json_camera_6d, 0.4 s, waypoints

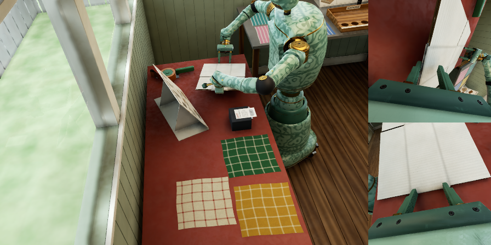R 288 -435 2318, -7 98 -17, -98 -4 18, 64. L 220 -209 1952, 17 12 98, 4 -99 12, 40. Base. Camera 1353, -11 -71 -70
{"right": {"position": [0.288, -0.435, 2.318], "rotation": [-0.169, -0.176, -0.970, -0.983, -0.036, 0.177], "gripper": 0.064}, "left": {"position": [0.220, -0.209, 1.952], "rotation": [-0.985, -0.015, 0.174, 0.036, -0.993, 0.116], "gripper": 0.040}, "base": [0.000, 0.000, 0.000]}

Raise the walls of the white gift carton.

{"right": {"position": [0.288, -0.434, 2.318], "rotation": [-0.170, -0.177, -0.969, -0.983, -0.039, 0.179], "gripper": 0.064}, "left": {"position": [0.220, -0.220, 1.950], "rotation": [-0.985, -0.015, 0.174, 0.035, -0.993, 0.114], "gripper": 0.040}, "base": [0.000, 0.000, 0.000]}
